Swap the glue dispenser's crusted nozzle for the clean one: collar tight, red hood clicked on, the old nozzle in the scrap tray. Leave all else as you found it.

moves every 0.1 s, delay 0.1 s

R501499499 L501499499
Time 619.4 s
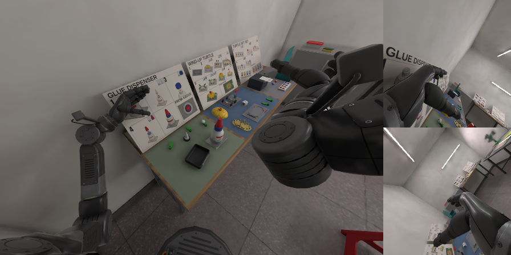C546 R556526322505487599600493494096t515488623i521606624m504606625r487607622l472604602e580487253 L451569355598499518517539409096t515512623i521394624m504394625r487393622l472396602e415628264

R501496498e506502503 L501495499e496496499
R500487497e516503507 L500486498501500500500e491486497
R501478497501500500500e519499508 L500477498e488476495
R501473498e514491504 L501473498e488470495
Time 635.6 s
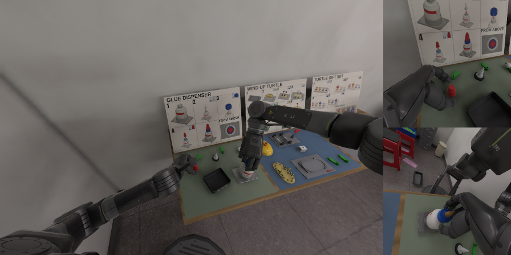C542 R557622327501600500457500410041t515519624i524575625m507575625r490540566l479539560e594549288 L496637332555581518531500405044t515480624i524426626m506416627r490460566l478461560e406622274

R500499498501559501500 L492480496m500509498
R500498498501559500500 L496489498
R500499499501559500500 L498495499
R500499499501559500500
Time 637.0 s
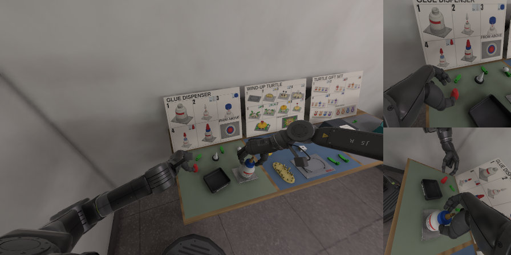C542 R557622327500600500404500529041t515519624i524575625m507575625r490540566l479539560e619544263 L493630331555582518531500405038t515480624i524426626m506427625r490459566l478461560e404620276

hold
R500499499
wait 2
Rt500505500i500495500m500495500
hold
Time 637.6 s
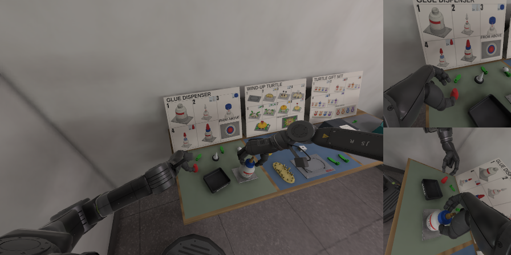C542 R557622327500600500404500529041t515519624i524575625m507574625r490540566l479539560e620544263 L493630331555582518531500405038t515480624i524426626m506427625r490459566l478461560e404620276

Rt500505500i500495500
Rt500499500i500495500m500495500
Rt500501500i499500500m499500500
Rt501513498i499495499m500495499r500500498l500500499
Rt502526493i499490497m499490496r500500497l500500497
Rt503533488i499485495m500486494r500500497
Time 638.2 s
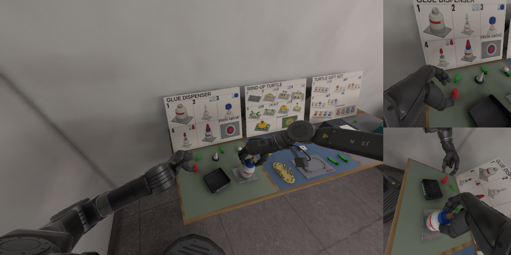C542 R557622327500600500404500529033t515521624i523569625m506569625r490540566l479539560e620544263 L493630331555582518531500405038t515480624i524426626m506427625r490459566l478461560e404620276

R499499500500488500500t503532489r500500497l501500497
R499498500500466499500t503532489i498484496m500484494r500500497e488512520
R499498500500447499500r500500497l501501498
R499499499500439500500r500500497l500501498
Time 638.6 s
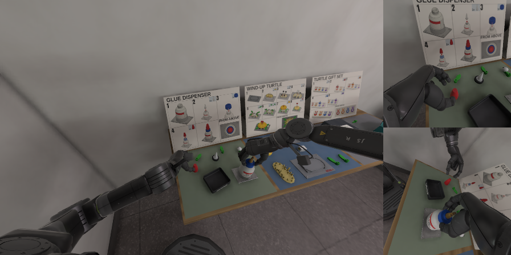C542 R557622327500600500401500511030t516524624i524569625m507568625r490540562l479539556e618546266 L493630331555582518531500405038t515480624i524426626m506427625r490459566l478461560e404620276

R499499499500438501500t502530489m499485494l500500498
R499499499500438500500t502529491i498486496m499486495r500501497l500500498e459505540
R499499499500439499500t502527491i498487496m499487495l500501498
R499499499500438499500t501526492m500488496l500501498
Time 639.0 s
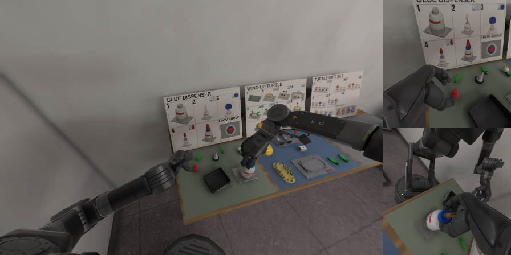C542 R557622326499600500424500435029t516524624i524568625m506568625r490540559l479540553e605551280 L493630331555582518531500405038t515480624i524426626m506427625r490459566l478461560e404620276

R499499500500438499500t501525492i498488496r499501499
R500499500500438499500i498488497m500489496l500501499
R500499500500438499500t500524493r500501499e472487514
R500499500501438499500t500526492i498486496m499487495r500501499
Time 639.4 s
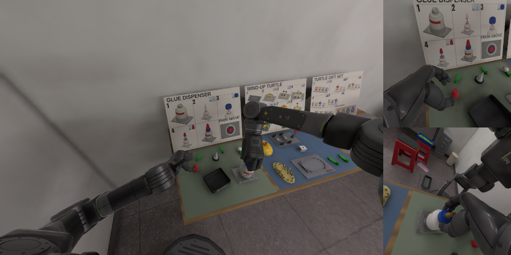C542 R557622326499600500498500400030t517524624i524569625m507568625r490541557l478541551e591550290 L493630331555582518531500405038t515480624i524426626m506427625r490459566l478461560e404620276

R500499500501438499500
R500499500501438499500
R500498500501438499500
R500499500501438500500
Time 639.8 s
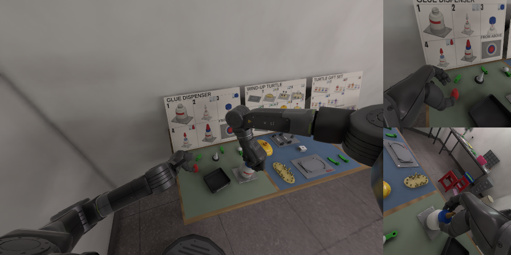C542 R557622327500600500573500431030t516524624i524569625m506569625r490542556l478542551e586545292 L493630331555582518531500405038t515480624i524426626m506427625r490459566l478461560e405620276

R500499500501438500500
R499498500501438500500
R499499500501438500500t502527491m500486495r500501499e521479482
R499499500500438500500
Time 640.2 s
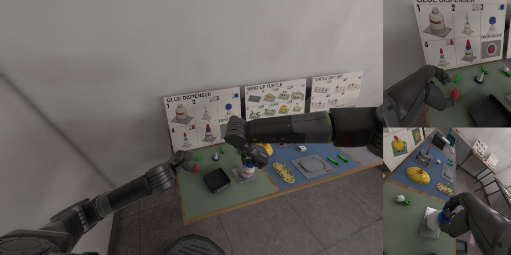C542 R558622327500600500600500507030t515524624i524569625m506569625r490542556l478542551e591538289 L493630331555581518531500405038t515480624i524426626m506427625r490459566l478461560e404620276

R499498500500438500500
R499499500500439501500i498486496e547504463
R499499500500439501500e553516456
R499499500500438501500
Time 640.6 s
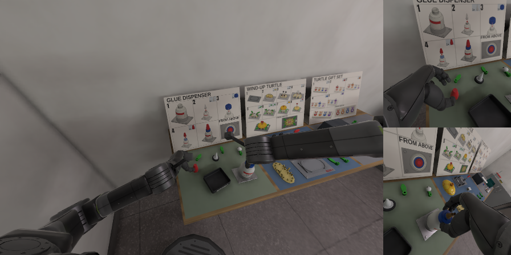C542 R557621327500600499561500579030t514524624i524568625m506569625r490543556l478542551e604534278 L493630331555581518531500405038t515480624i524426626m506427625r490459566l478461560e404620276

R499498499501441500500
R499499499501445500500
R499499499500452501500t502521494i498490497m500489496
R499498500500469501500t501507499i499496499m500496499
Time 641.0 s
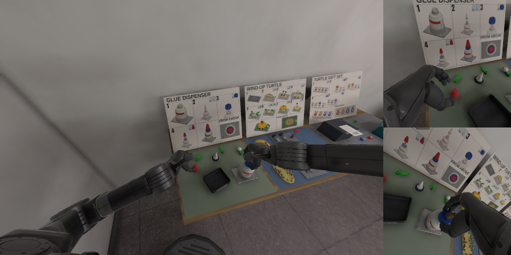C542 R557621327501600499486501599030t515524624i524568625m506569625r490543556l478542551e618536263 L493630331555582518531500405038t515480624i524426626m506427625r490459566l478461560e404620276

R499498500501486501500t500499500i500501500m500501500
Rt499499500
Rt499499500i500502500m500502500
Rt499499500i500502500m500503500
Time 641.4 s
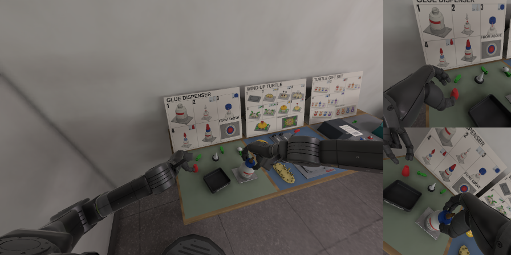C542 R557621327500600500460500591034t515521624i524570625m506570625r490543556l478542551e619533260 L493630331555582518531500405038t515480624i524426626m506427625r490459566l478461560e404620276

Rt500498500i500503500m500503500
Rt500499499i500501500m500502500
Rr500500501l500500501
Rr500499504l501498503
Ri500501500r500497505l501497504
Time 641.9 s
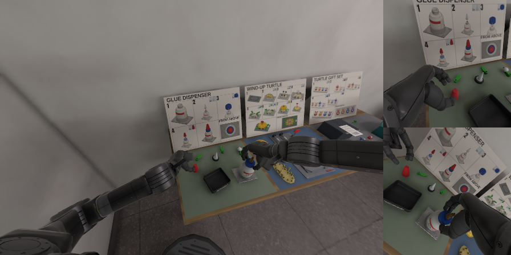C542 R557621327500600500460500592038t514520624i524572625m506573625r490543556l478542551e619533260 L493630331555582518531500405038t515480624i524426626m506427625r490459566l478461560e404620276

Rt501501501r500498506l500499504
Rr500500504l500499502
Rr500500504l500500502
R499500499499511500500t500498500i500503500m500503500r500500502e504513500
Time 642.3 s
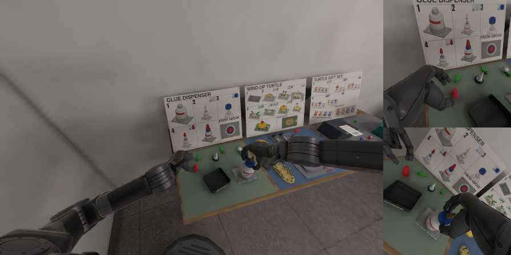C542 R557621327500600500460500592038t515520624i524573625m506573625r490540562l478540556e619533260 L493630331555582518531500405038t515480624i524426626m506427625r490459566l478461560e404620276

R499500499499530500500r500500502l500500502e507532504
R500500499500547500500r500500502
R501498501501556499500t500499500l500500502
R499498501501560499500
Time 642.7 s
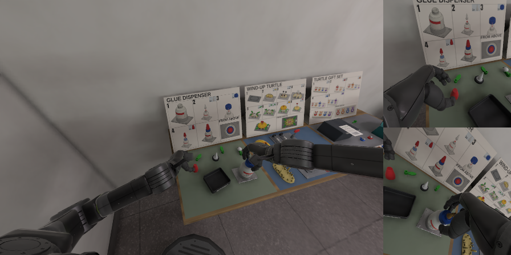C542 R557622326499600499492501600042t515518624i524576625m506576625r490540565l478539558e620542262 L493630331555582518531500405038t515480624i524426626m506427625r490459566l478461560e404620276

R498499501500561499500l501500501
R499499500500562499500e460505544
R500499499500562499500e458502540
R500499499500562499500
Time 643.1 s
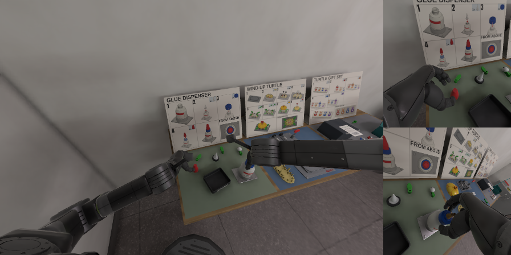C542 R557621327499600500568501573043t515518624i524576625m506576625r490540566l479539559e608546277 L493630331555582518531500405038t515480624i524426626m506427625r490459566l478461560e404620276

R500499499499561499500e459495529
R499499499499561500500e460487524
R500498500499561499500e465484518
R500499499499562500500e474494513
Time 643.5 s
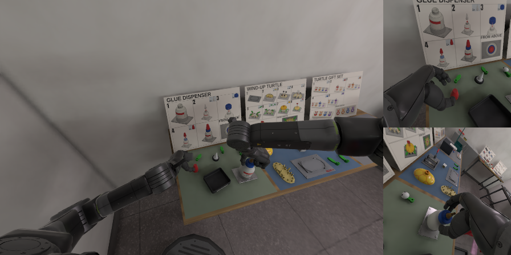C542 R557621327500600501600500500043t515518624i524576625m506576625r490540566l479539559e593544288 L493630331555582518531500405038t515480624i524426626m506427625r490459566l478461560e405620276

R500498500500562500500
R501499499500562500500
R501499499500561500500
R501499499500561500500e510512496
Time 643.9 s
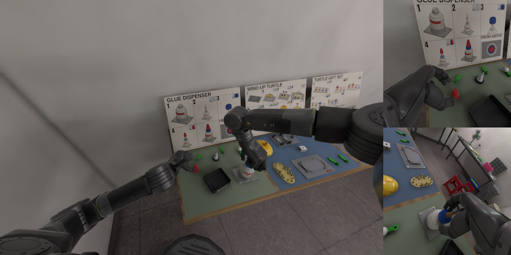C542 R557621327500600500566500425043t515518624i524576625m506576625r490540566l479539559e587545292 L494630331555581518531500405038t515480624i524426626m506427625r490459566l478461560e405620276

R501499499500561500500
R501499499500561501500
R501499499501561501500
R501499499501561500500t500503500i500497500m500497500
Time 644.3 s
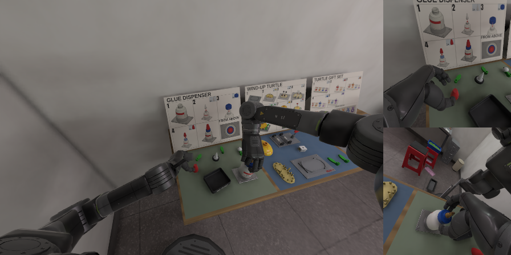C542 R557621326500600500489500401043t515518624i524576625m506576625r490540566l479539559e592550290 L493630331555581518531500405038t515480624i524426626m506427625r490459566l478461560e405620276

R501499499500561500500t501506499i499497500m500497499r500500499
R500498499500555501500t500501500i499500500m500499500r499500500
R500498499501534501500t500503500i500499500m500498500
Rt501511498i500495499m500495499r500500498l500500498
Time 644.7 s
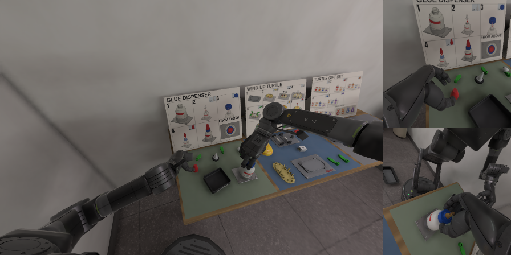C542 R557621327501600499421500439037t515521624i523574625m506573625r490540566l479539559e606551280 L493630331555582518531500405038t515480624i524426626m506427625r490459566l478461560e404620276

Rt501519496i499490499m500491498r500500497
R499499499500500500500t501518495m500492497l501500497
Rt502528491i499487497m500488496r500500497
R499499498500493500500t503529490m500488496r500500497l501501498
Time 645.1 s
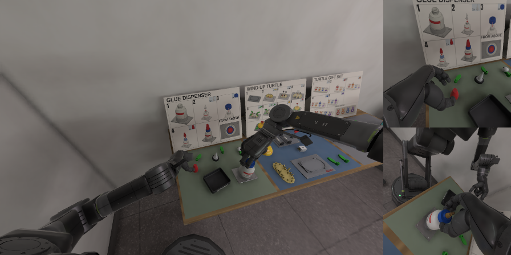C542 R558621327500600500414500449031t515524624i523571625m506570624r490540563l479539557e609551277 L493630331555582518531500405038t515480624i524426626m506427625r490459566l478461560e404620276

R499499498501472500500t503531489i498484496m500486495l500500498
R499499499501451500500i498485496m500486495r500500497l500500498
R499499499500440500500l500500498
R499499499500437499500r500501497l500501498
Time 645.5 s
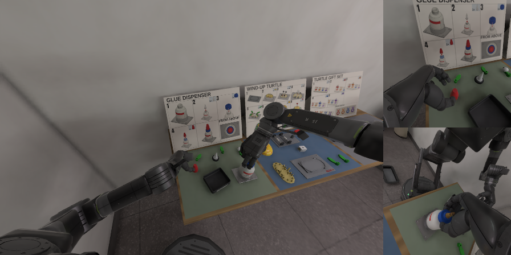C542 R557621327500600500434500425030t515525624i524570625m506569624r490540560l479540554e603552282 L493630331555582518531500405038t515480624i524426626m506427625r490459566l478461560e404620276

R499499498500437499500e466493521
R500499498500436499500
R500499499500437499500r500501498l500501498e477484511
R500499499500437499500e481477507
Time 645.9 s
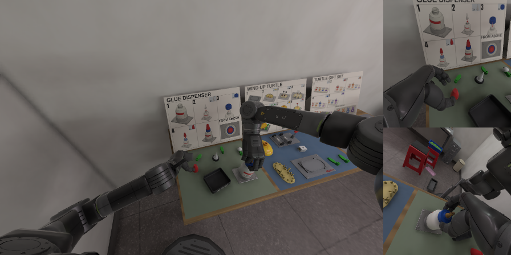C542 R558621327500600500511500401030t516525624i524570625m506569624r490541558l478541552e590550291 L493630331555582518531500405038t515480624i524426626m506427625r490459566l478461560e405620275

R500499499500438499500
R501499499500439500500r500502499
R501499499500439500500e504480494
R501499499500438500500
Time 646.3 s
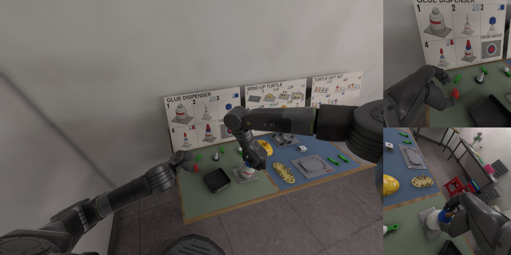C542 R558621327500600500582500442030t516525624i524570625m506569624r490542556l478542551e586542292 L494630331555581518531500405038t515480624i524426626m506427625r490459566l478461560e405620276

R501499499500439500500e518486487
R501499500500439500500
R501499500500439500500
R500499500501439500500
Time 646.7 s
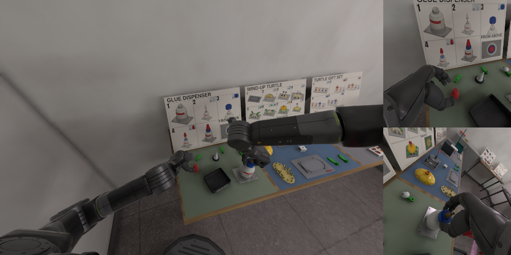C542 R558621327500600500597500523030t516525624i524570625m506569624r490543556l478542551e593535287 L494630331555581518531500405038t515480624i524426626m506427625r490459566l478461560e405620276

R500499500501439500500
R500499500500439500500e547509460
R500499500500438500500
R500499500500440501500
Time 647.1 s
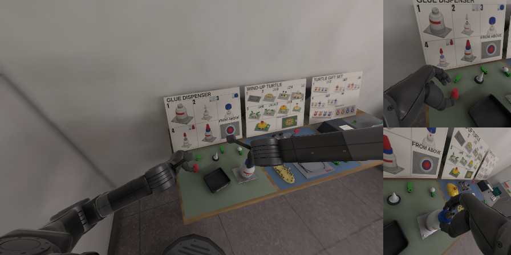C542 R558621327500600499549500587030t515525624i524570625m506569624r490543556l478542551e607534275 L493630331555581518531500405038t515480624i524426626m506427625r490459566l478461560e404620276

R500499500501443501500
R499500500500448500500t502528490i498486496m500487496
R499499500501463500500t501513497i499494499m500494499
Rt500499500i500501500m500499500
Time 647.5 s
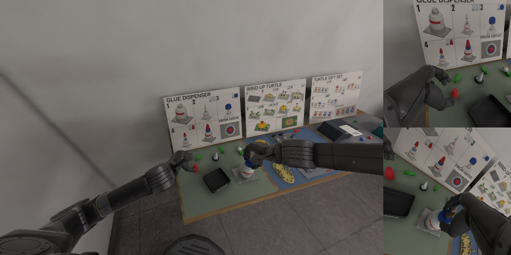C542 R557621327500600499475501597030t515525624i524570625m506570624r490543556l478542551e618534261 L493630331555582518531500405038t515480624i524426626m506427625r490459566l478461560e404620276

R499499500500495501500t500499500m500501500
Rt500499500i500502500m500502500
R499499500500500500500t500499500i500502500m500503500
Ri500502500
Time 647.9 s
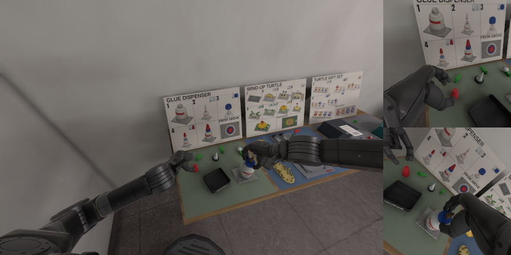C542 R557620327500600500459500591034t515522624i524571625m506571625r490543556l478542551e618531260 L493630331555582518531500405038t515480624i524426626m506427625r490459566l478461560e404620276

Ri500501500
Ri500499500m500499500
hold
Rt501500499
hold
R499500499500506500500t501496500i500503500m500502500r500499501l500499501
R499500499499523500500t500497500m500503500r500499502e506526502
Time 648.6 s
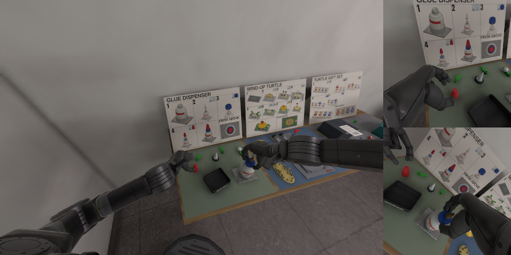C542 R557620327500600500460500592036t515521624i524572625m506572625r490543556l478542551e618532260 L493630331555582518531500405038t515480624i524426626m506427625r490459566l478461560e404620276

R500500499500540500500t499498501i500503500m500503500r500498506l500499504e505533508
R501499500500553500500r500499504
R500497501501558500500r500497504l501499506
R498498501500561499500r500498504l501500503
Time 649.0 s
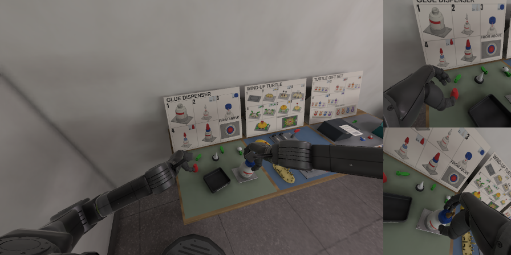C542 R558621326499600499504501600042t515518624i524575625m506575625r490541560l478540554e618541263 L493630331555582518531500405038t515480624i524426626m506427625r490459566l478461560e404620276

R498499501500562499500l500500503
R499500500500561499500m500501500l500500502e456502543
R500500499500562499500r500501501
R500499499499562499500r500501502l501499501e460502531
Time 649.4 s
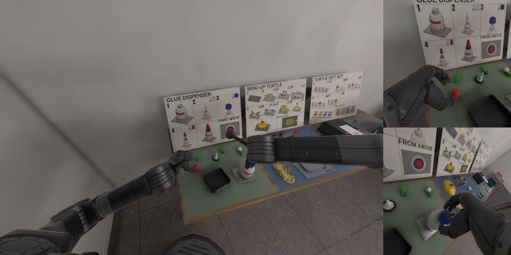C542 R558621327499600500576501565042t515518625i524575625m506575625r490539564l478540558e606544279 L493630331555582518531500405038t515480624i524426626m506427625r490459566l478461560e405620276

R499499499499562499500e461496526
R499498499499561499500e462487521
R499498499499561499500
R500498500500562500500e480499510
